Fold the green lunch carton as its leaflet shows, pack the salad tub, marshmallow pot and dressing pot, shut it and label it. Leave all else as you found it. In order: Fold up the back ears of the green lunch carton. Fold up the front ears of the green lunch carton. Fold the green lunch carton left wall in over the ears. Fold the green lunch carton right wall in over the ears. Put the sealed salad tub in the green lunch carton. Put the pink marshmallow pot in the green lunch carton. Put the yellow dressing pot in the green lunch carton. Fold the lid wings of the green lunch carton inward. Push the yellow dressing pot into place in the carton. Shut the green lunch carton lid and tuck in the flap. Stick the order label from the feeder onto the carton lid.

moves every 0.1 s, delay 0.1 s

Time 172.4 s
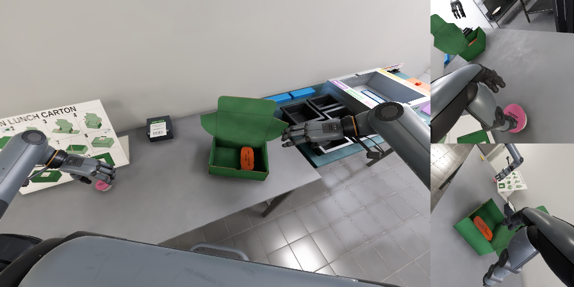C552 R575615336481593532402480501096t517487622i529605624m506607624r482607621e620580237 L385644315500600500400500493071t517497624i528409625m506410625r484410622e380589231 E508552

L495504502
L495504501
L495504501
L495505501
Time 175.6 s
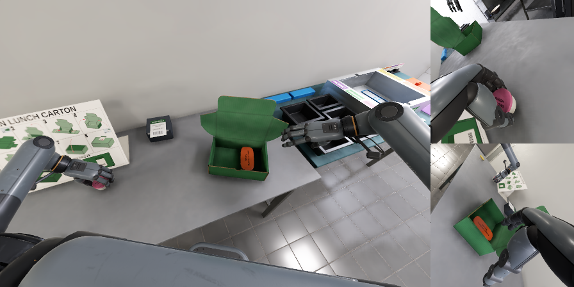C552 R575615336481593532402480501096t517487622i529605624m506607624r482607621e620580237 L380654316500600500400500493045t517486623i526425624m506422625r485430621e382592236 E508552

hold
L503478501
L506457502
L508450502
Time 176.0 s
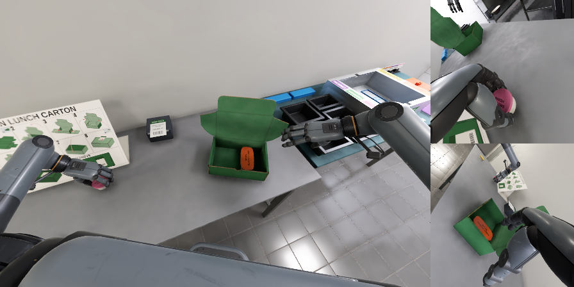C552 R575615336481593532402480501096t517487622i529605624m506607624r482607621e621580237 L380650316500600500400500493045t517486623i526425625m506422625r485430621e381591235 E508552

L512455503
L526473508
L541492512e500501504
L548500514e501504507
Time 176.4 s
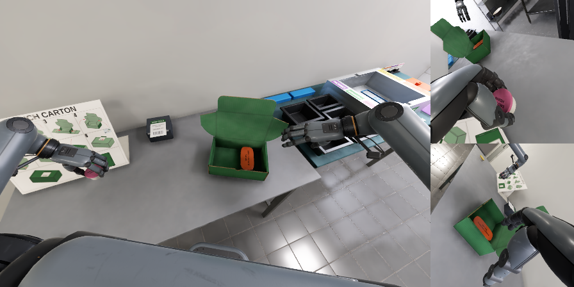C552 R575615337481593532402480501096t517487622i529605624m506607624r482607621e620580238 L387633318499600500400499493045t517486623i526426625m506422625r485430621e379587234 E508552

L549500515e502506510
L549500514
L549500514
L549500514
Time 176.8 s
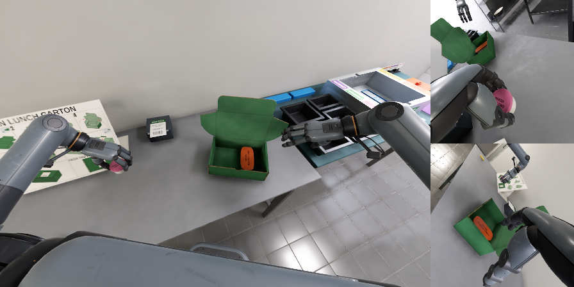C552 R575615336481593532402480501096t517487622i529605624m506607624r482607621e620580237 L408632324499600500400499493045t517486623i526425625m506422625r485430621e380589238 E508552

L548500514
L548501514
L549501514
L549500514
